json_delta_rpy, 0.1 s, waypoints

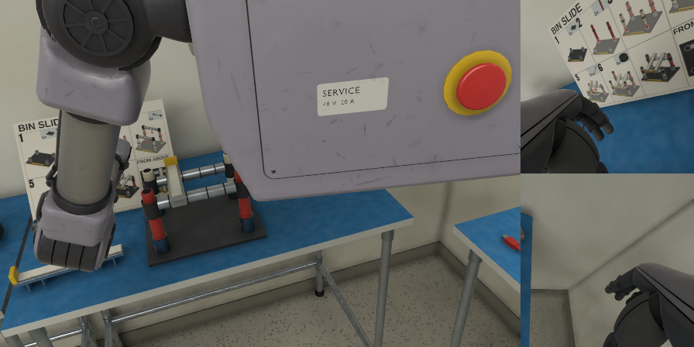R 606 -246 1098, -6 -19 -98, 86 -50 4, 96, tips 15 -12 123, 26 105 124, 5 106 125, -16 106 122, -40 102 103. L 480 530 993, -8 2 -100, -72 -69 4, 51, tips 14 -14 124, 23 -80 125, 5 -80 125, -11 -40 66, -27 -38 60. Base. Camera -366 105 1558, 85 1 -53, -5 -99 -9

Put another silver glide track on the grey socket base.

{"right": {"position": {"x": 0.2, "y": -0.2, "z": -0.7}, "rotation": {"roll": -0.1, "pitch": -0.1, "yaw": 0.0}}, "left": {"position": {"x": -23.6, "y": 22.4, "z": -10.4}, "rotation": {"roll": -0.6, "pitch": -1.7, "yaw": -8.9}, "thumb": {"thumb_x": 0.1, "thumb_y": 0.0, "thumb_z": -0.1}, "index": {"index_x": 0.3, "index_y": 0.2, "index_z": 0.0}, "middle": {"middle_x": 0.0, "middle_y": 0.2, "middle_z": 0.0}, "ring": {"ring_x": -0.1, "ring_y": -0.2, "ring_z": -0.8}, "little": {"little_x": -0.3, "little_y": -0.1, "little_z": -0.7}}, "base": {"forward": 0.3, "left": -0.4, "turn_left": 0.0}}
